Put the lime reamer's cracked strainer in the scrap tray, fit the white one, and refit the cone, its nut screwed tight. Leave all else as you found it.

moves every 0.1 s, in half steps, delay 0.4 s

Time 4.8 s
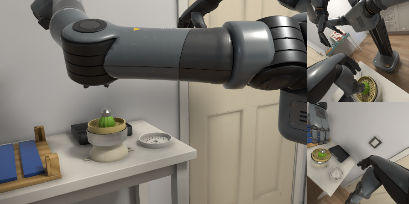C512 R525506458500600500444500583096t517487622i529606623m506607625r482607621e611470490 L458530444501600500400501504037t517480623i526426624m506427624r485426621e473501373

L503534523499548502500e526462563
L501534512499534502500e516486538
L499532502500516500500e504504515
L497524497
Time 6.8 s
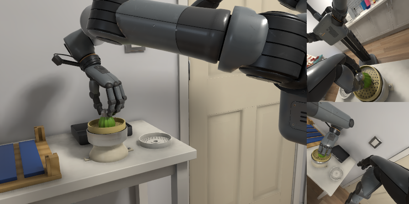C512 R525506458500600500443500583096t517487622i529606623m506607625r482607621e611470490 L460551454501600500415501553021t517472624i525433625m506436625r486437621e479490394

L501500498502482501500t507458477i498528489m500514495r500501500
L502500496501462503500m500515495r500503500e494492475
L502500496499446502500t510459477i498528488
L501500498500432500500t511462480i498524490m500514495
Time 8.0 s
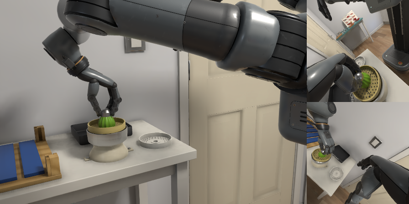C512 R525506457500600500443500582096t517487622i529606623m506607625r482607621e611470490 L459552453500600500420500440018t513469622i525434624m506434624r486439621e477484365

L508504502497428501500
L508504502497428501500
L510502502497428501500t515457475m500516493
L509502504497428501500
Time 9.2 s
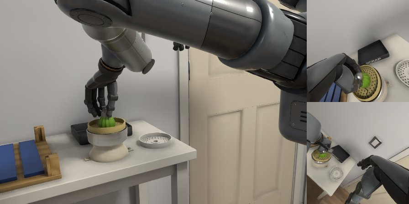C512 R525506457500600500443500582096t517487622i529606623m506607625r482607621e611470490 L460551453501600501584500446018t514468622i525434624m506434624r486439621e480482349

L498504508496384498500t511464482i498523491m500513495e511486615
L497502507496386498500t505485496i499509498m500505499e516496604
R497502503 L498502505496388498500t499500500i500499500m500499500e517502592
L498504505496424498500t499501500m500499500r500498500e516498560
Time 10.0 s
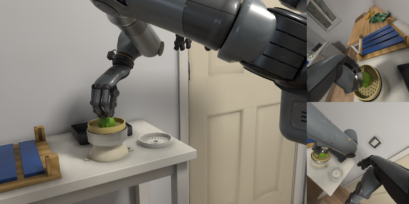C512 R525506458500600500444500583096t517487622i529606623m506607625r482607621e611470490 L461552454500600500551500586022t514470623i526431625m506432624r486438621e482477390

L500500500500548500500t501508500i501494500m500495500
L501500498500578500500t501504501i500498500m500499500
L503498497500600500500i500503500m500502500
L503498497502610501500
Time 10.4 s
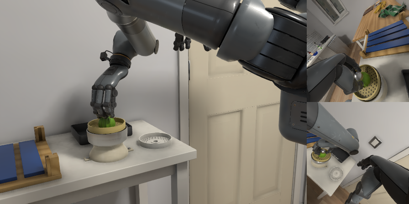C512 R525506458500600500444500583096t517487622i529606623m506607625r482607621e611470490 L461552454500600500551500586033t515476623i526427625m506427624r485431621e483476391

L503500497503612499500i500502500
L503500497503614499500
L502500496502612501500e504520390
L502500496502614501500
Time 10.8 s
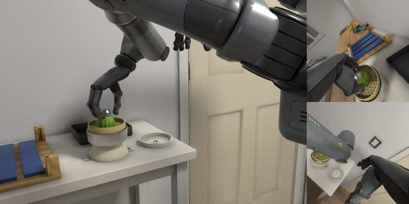C512 R525506458500600500443500582096t517487622i529606623m506607625r482607621e611470490 L461552454500600500594500534038t516480624i526426625m506426624r485426621e480476375

L501498498503612499500
L499500497503600499500
L496500498503590499500
L496498500503576499500
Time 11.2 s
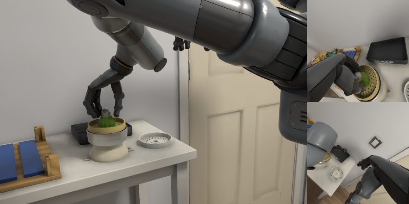C512 R525506458500600500443500582096t517487622i529606623m506607625r482607621e611470490 L461552453500600499587500451037t516480624i526427625m506426624r485426621e480480352

L496498500503548499500
L497498501502524501500
hold
hold
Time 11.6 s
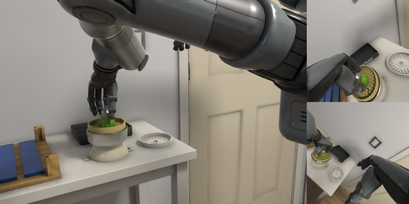C512 R525506458500600500443500582096t517487622i529606623m506607625r482607621e611470490 L461552453500600500536500407037t516480624i526427625m506426624r485426621e482483343

L498500499498504499500
L495500498498528499500
L492500498500554500500
L491498500500568500500
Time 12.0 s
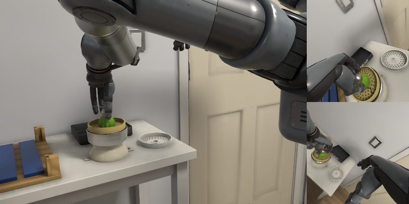C512 R525506458500600500443500583096t517487622i529606623m506607625r482607621e611470490 L461552453500600501526501403037t516480624i526427625m506426624r485426621e482483343

L493498501500576500500e483506541
L499498502500584500500
L501500503500592500500
L503498503500600500500
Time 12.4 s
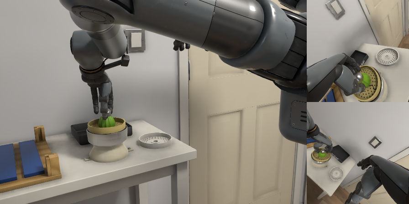C512 R525506458500600500443500582096t517487622i529606623m506607625r482607621e611470490 L459551453500600499485499401037t516480624i526427625m506426624r485426621e481482346

L503500503500602500500
L501502503500604500500
L499502502500606500500
L500502500498604499500t501498500i500501500r500501500
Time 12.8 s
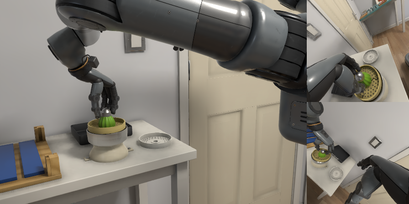C512 R525506458500600500443500582096t517487622i529606623m506607625r482607621e611470490 L459551453500600500431500427037t516480624i526427625m506426624r485426621e477485360

L502502501497604501500t501493500i499506500m500506500r501507500e512516594
L503502499499604502500t500489500i499511500m500511500r501511500
L500500500498580504500t500492498i500504499m500502499r500506500
L498500499498544504500t502479493i499511496m500503498
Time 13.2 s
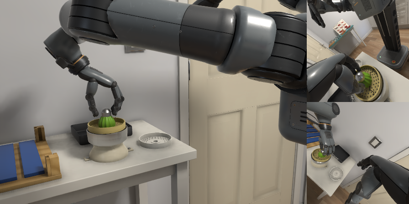C512 R525506458500600500444500583096t517487622i529606623m506607625r482607621e611470490 L459552454501600501400501506036t517479624i526427625m506427624r485427621e476491381

L496500498499488502500t505465483i498520492m500506496e501492498
L497500497497430501500t505464482i498523491m500509496
L500496496497396501500t505472488i498521493m500506498
L502496496499386502500t507469485i498524491m500508498e487480404
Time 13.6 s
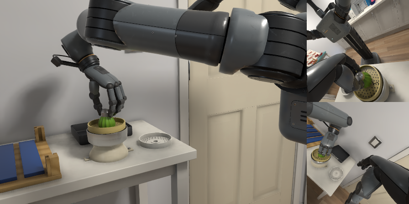C512 R525506458500600500444500583096t517487622i529606623m506607625r482607621e611470490 L460552454501600501414500550020t517469622i525432624m506433623r486434621e478493392

L502496496500384500500t509464481i498526490m500509497
L502496496500384500500t510462479i498527489m500510496
L503496497500384500500t511459478i497530488m500514496r500503500e513472389
L503496499500384500500m500515495r500505500
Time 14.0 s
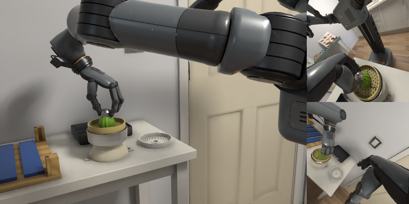C512 R524506458500600500443500582096t517487622i529606623m506607625r482607621e611470490 L459552454500600500403500477017t514467622i525432624m506434623r486434621e476490379

L504496500500394500500
L504498500499410502500
L504498502499420502500t511462480i498527489m500512495
R502500501 L504498502499424502500t511464483i498525490m500511496
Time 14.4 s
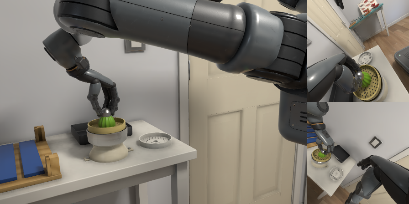C512 R525506458500600500443500582096t517487622i529606623m506607625r482607621e611470490 L459552453500600499445500417017t514467622i525433624m506435623r486437621e478485356

L504498502500426500500t510466484i498524491m500510496
L504498502500426500500t509467486i498523492m500509497
L505498502499422502500t508469487i498522492m500507497
L505498502499414502500t508470487i498521492
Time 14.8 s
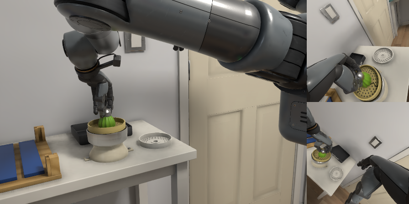C512 R525506457500600500443500582096t517487622i529606623m506607625r482607621e611470490 L459551452500600500512500401017t515468622i525433624m506436623r486439621e481484344

L505498504497408501500t508472488i498520493e487492538
L503498503497398501500t508473489
L503498503497390501500t508470488i498521493
L502498505499386502500t507469487e483484600
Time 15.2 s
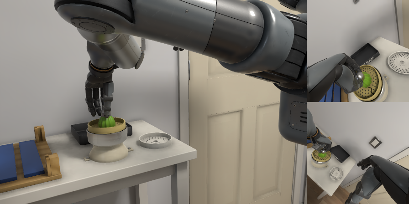C512 R525506457500600500443500582096t517487622i529606623m506607625r482607621e611470490 L459551452501600500567500426018t516469623i525433625m506436623r486439621e482485343

L500498504497386501500
L498498504497384501500
L498498505497382503500t505477492i499516495m500504499e505494610
L496498505496384500500t502492498i499506499m500502500
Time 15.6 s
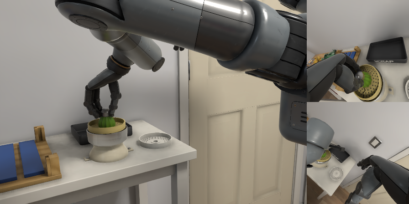C512 R525506457500600500444500583096t517487622i529606623m506607625r482607621e611470490 L460551452501600501600499498017t517469623i525433625m506437623r486439621e478483359

L496498505496394500500t501500500i500499500m500499500r500499500e522484591
L497498503497426501500t501501500i500498500r500498500e524476564
L497498501497464501500t501501500i500498500m500498500r500497500
L498500499498488499500t501501500i500498500m500498500r500497500e507494514
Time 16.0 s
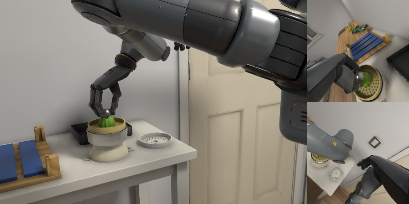C512 R525506458500600500444500583096t517487622i529606623m506607625r482607621e611470490 L461551453501600501567499574019t516471623i525433625m506437623r486439621e478482381

Lt501505500i500495500m500495500r499493500
L498498499t501509500i501494500m500490501r499489500
Li500497500m500493501r499491500
Lt500503500m500497501
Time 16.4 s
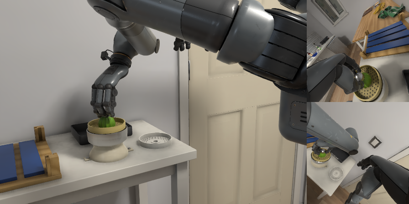C512 R525506458500600500444500583096t517487622i529606623m506607625r482607621e611470490 L461551454500600500546500589025t516474624i526430625m506433624r486436621e482478390

L500500500500512500500r500499500e502490495
L500500500500552500500m500501500e504474473
L500500500502592501500
L502500496502612501500
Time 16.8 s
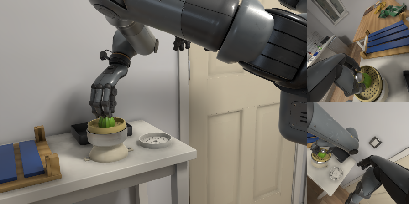C512 R525506458500600500443500582096t517487622i529606623m506607625r482607621e611470490 L460551453500600500546500589039t517481624i526426625m506426625r485426621e482478390

L502500495501616498500
L501498498501614498500
L498500499503614499500
L500500500503616499500
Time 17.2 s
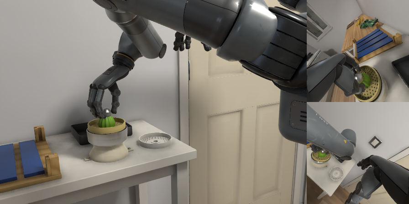C512 R525506458500600500443500582096t517487622i529606623m506607625r482607621e611470490 L460551453500600500592500538038t517480624i526426625m506426625r485426621e481475378

L501500498502614501500
L499498497504604502500
L496498498503598499500
L496498500503590499500e512502470
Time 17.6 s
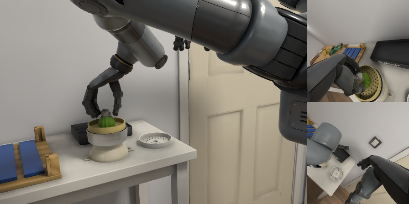C512 R525506458500600500443500582096t517487622i529606623m506607625r482607621e611470490 L460551453501600499594499465038t517480624i526426625m506426625r485426621e480480355

L495498502503578499500
L496500500503572499500
L496500500500572500500
L497498501500572500500
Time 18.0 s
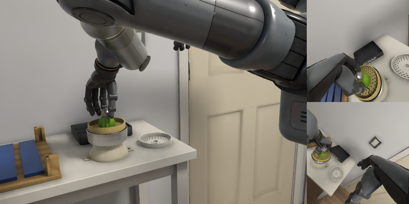C512 R525506458500600500443500582096t517487622i529606623m506607625r482607621e611470490 L460551452500600499545499411038t517480624i526426625m506426625r485426621e482482343

L499500502500572500500e486506535
L501500503500578500500e478524543
L502500501500594500500
L500500500501610498500
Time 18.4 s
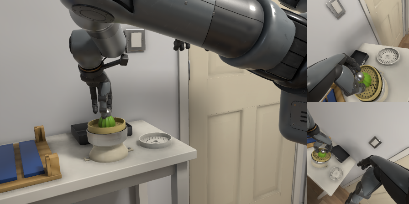C512 R525506458500600500443500582096t517487622i529606623m506607625r482607621e611470490 L459551453500600500486500401038t517480624i526426625m506426625r485426621e481481347

L500500504501616498500
L502502505500614500500
L503502503499616502500e499522612
L502500501499616502500t500496500i499505500m500505500r500505500
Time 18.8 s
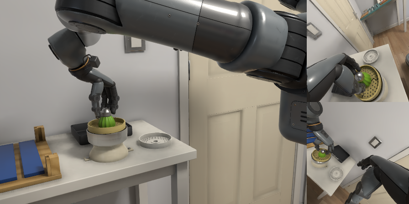C512 R525506457500600500443500582096t517487622i529606623m506607625r482607621e611470490 L459551453500600500430500428038t517480624i526426625m506426625r485426621e477486360

L502498501499616502500t500490500i499511500m500510500r501511500
L501502498497600501500t500496500i500503500m500501500r501506500e518508572
L500500500497560503500t501483496i499509497m500503498r500504499
L498498499498508504500t503469487i499517493m500506496
